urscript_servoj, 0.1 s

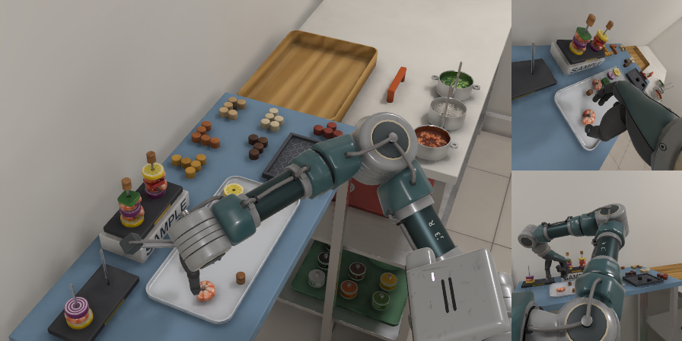R joints 128 24 -110 100 91 -101 120, 533 -72 70, 2 0 -100, 59 -81 1, 50, tips 15 15 124, 24 79 125, 6 80 126, -10 40 66, -21 39 59. Torso joints 456. Base. Camera 27 513 957, 42 -64 -65, -83 -55 0
servoj([2.2323, 0.4121, -1.9220, 1.7403, 1.5883, -1.7684, 2.1025])
rq_move(123)
set_thumb([0.015, 0.015, 0.124])
set_index([0.024, 0.079, 0.125])
set_middle([0.006, 0.080, 0.126])
set_ring([-0.010, 0.040, 0.066])
set_little([-0.021, 0.039, 0.059])
set_torso([0.456])
set_base([0.000, 0.000, 0.0000])

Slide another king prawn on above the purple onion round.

servoj([2.2274, 0.4268, -1.9554, 1.7814, 1.5971, -1.7629, 2.1640])
set_index([0.024, 0.078, 0.125])
set_ring([-0.010, 0.040, 0.065])
set_base([0.000, 0.000, 0.0001])
